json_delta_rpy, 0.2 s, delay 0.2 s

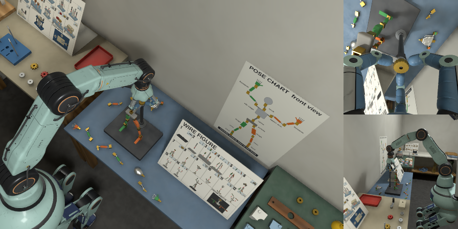R 515 -106 908, 0 -1 -100, 100 -9 0, 32, tips 0 -24 132, 21 12 132, -21 12 132. Base. Camera -13 -545 2192, 40 21 -89, 62 -78 9

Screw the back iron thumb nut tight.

{"arm": {"rotation": {"roll": -0.1, "pitch": -0.1, "yaw": 22.6}, "grip": 0.22}}
